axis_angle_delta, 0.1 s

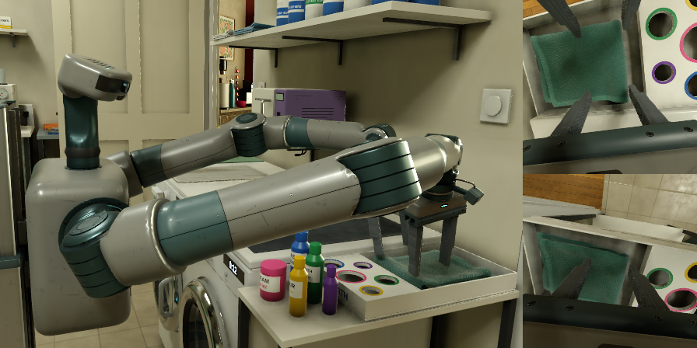R 745 -228 71, 14 14 -98, -99 -1 -15, 74. L 745 -102 73, 15 -14 -98, -99 -1 -15, 74. Base. Camera 23 -977 452, 38 90 -19, 92 -39 3

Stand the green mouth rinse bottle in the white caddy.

right position: -0.1 -0.1 2.5; rotation: 0.15 -0.90 0.40 0.1
left position: -0.2 0.0 2.5; rotation: 0.51 0.77 0.38 0.1
